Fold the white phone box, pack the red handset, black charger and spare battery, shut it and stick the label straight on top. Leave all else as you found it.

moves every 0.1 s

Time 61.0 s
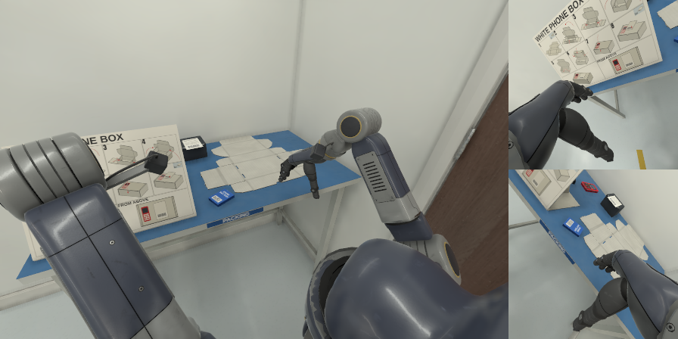C532 R533587372500600500430500571096t515488623i521606624m504606625r487607622l472604602e587592316 L437577314500600500570500429096t515512623i521394624m504394625r487393622l472396602e499577260 E456531

R500499499 L500499499
R500497499 L500498499
R500493498e500495500 L500494498e500495500
R500488498e500489499 L500488498e500489500
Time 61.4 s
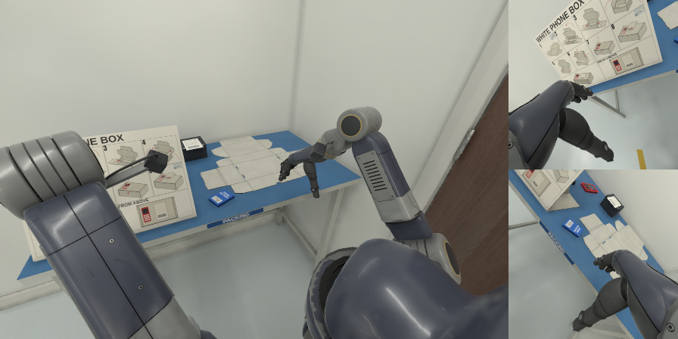C532 R533587372500600500430500571096t515488623i521606624m504606625r487607622l472604602e587592316 L437577314500600500570500429096t515512623i521394624m504394625r487393622l472396602e499577260 E456531

R500483498e500484499 L500482498e500483500
R500478499e500480501 L500478498e500479500
R500473499e500476503 L500474499e499476501
R500476499e500478502 L500476499e499478501
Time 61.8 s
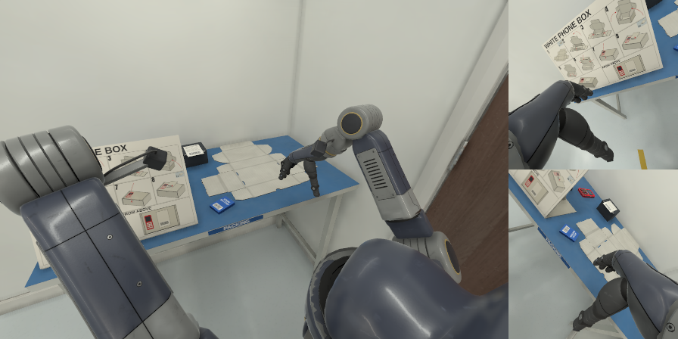C532 R533585372500600500430500571096t515488623i521606624m504606625r487607622l472604602e587590316 L437576314500600500570500429096t515512623i521394624m504394625r487393622l472396602e499576260 E456531

R500479498e500481500 L500480498e500481500
R500480498e500481500 L500481498e500481500
R500480498e500482500 L500481499e500481500
R500482499e500483500 L500482499e500482500
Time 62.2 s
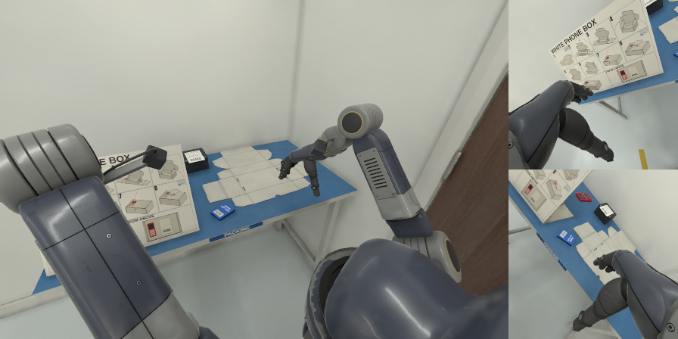C532 R533585372500600500430500571096t515488623i521606624m504606625r487607622l472604602e587591317 L437575314500600500570500429096t515512623i521394624m504394625r487393622l472396602e499576260 E456531

R500482499e499483500 L500482498e500483500
R500480499e500481500 L500480498e500481500
R500480498e500481500 L500480498e500481500
R500481498e500482499 L500482499e500482500
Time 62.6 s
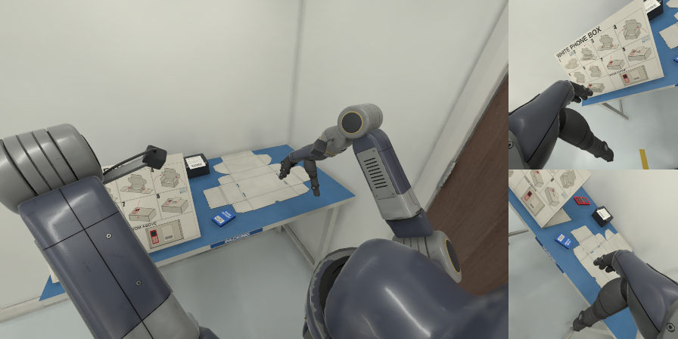C532 R533585372500600500430500571096t515488623i521606624m504606625r487607622l472604602e587590317 L437575314500600500570500429096t515512623i521394624m504394625r487393622l472396602e499575260 E456531

R500481498e500482499 L500481499e500482500
R500480499e500481500 L500480498e500481500
R500480499e499481500 L500480498e500481500
R500478498e499480500 L500479498e500479500
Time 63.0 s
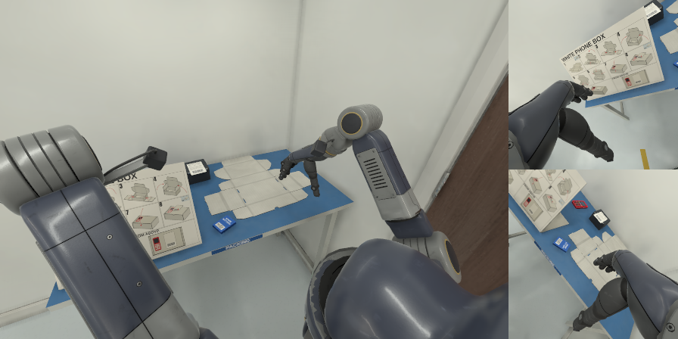C532 R533585372500600500430500571096t515488623i521606624m504606625r487607622l472604602e587590316 L437575314500600500570500429096t515512623i521394624m504394625r487393622l472396602e499576260 E456531

R500478498e500479500 L500479498e500479500
R500479498e500480500 L500479498e500480500
R500481498e500481499 L500481499e500481500
R500484499e500484498 L500484499e501483499
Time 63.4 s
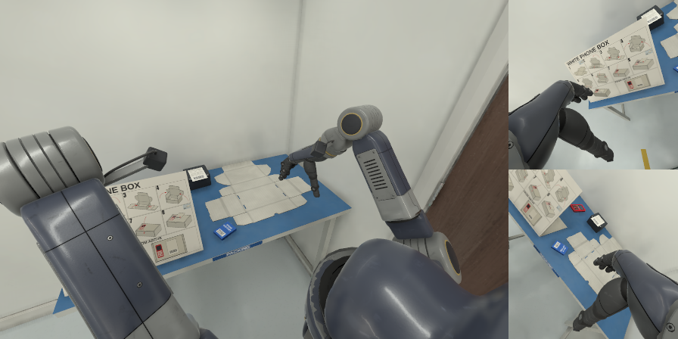C532 R533586372500600500430500571096t515488623i521606624m504606625r487607622l472604602e587592316 L437576314500600500570500429096t515512623i521394624m504394625r487393622l472396602e499577260 E456531

R500489499e499489498 L500490498e501489499
hold
hold
L500499499
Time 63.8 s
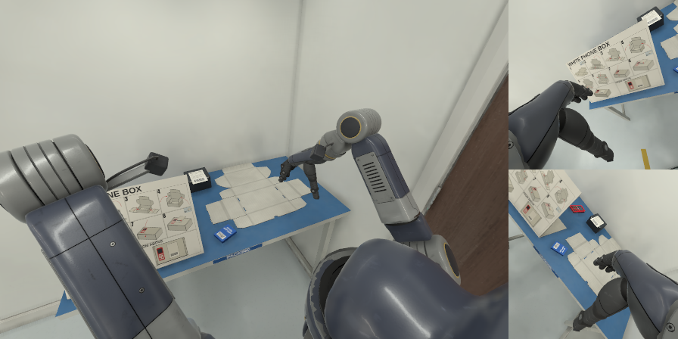C532 R533587372500600500430500571096t515488623i521606624m504606625r487607622l472604602e587592316 L437578314500600500570500429096t515512623i521394624m504394625r487393622l472396602e499577260 E456531

hold
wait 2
L499499498
L496501498
L492503498501500501500e493508503
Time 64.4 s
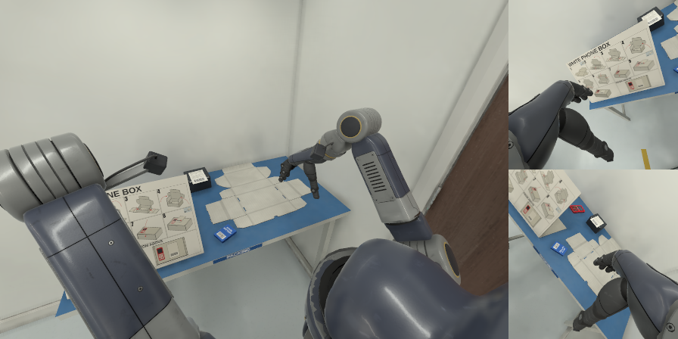C532 R533587372500600500430500571096t515488623i521606624m504606625r487607622l472604602e586592316 L436578314500600500570500429096t515512623i521394624m504394625r487393622l472396602e499577260 E456531

L488505497501500502500e488515505
L484507497501501502500e484518506
L481509496501502503500e480521506
L478511495501502504500e477524505
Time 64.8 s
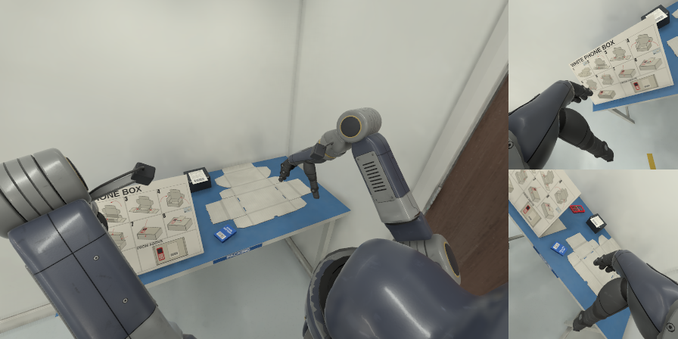C532 R533587372500600500430500571096t515488623i521606624m504606625r487607622l472604602e587592316 L430581313496600501569503428096t515512623i521394624m504394625r487393622l472396602e492585262 E456531

L476513493500502504500e473528504
L474515491500503504500e469530502
L473518490499505505500e466533499
L473521487498506506500e463535494
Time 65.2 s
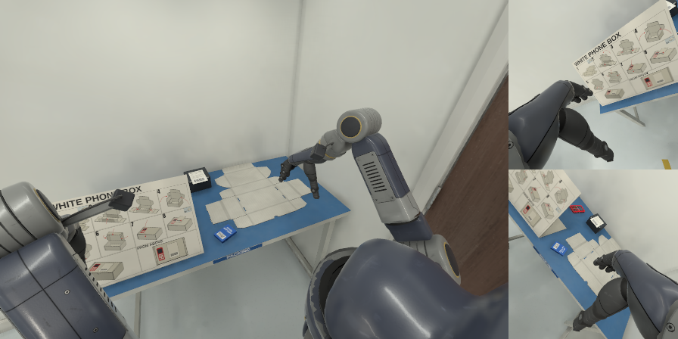C532 R533587372500600500430500571096t515488623i521606624m504606625r487607622l472604602e587592316 L418588310489599501565508424096t515512623i521394624m504394625r487393622l472396602e479598263 E456531

L474524484497507506500e461537489
L475526481496509505500e460537484
L478530478495511504500e461537478
L480533475494511504500e464536471
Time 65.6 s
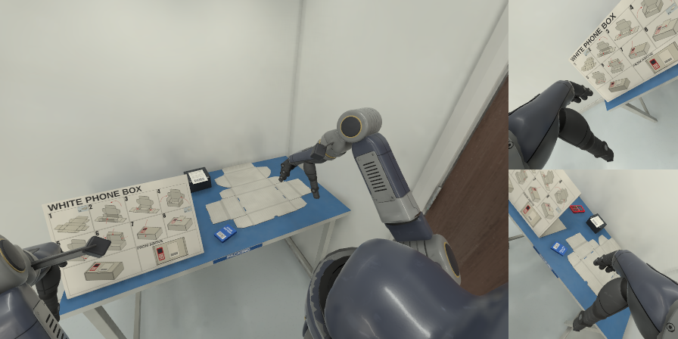C532 R533587372500600500430500571096t515488623i521606624m504606625r487607622l472604602e587592316 L407600303481598497554508416096t515512623i521394624m504394625r487393622l472396602e462614256 E456531

L481536471494510503500e468535465
L479537467496506502500e474533460
L475536463498500501500e481530456
L475535459500497501500e487526454
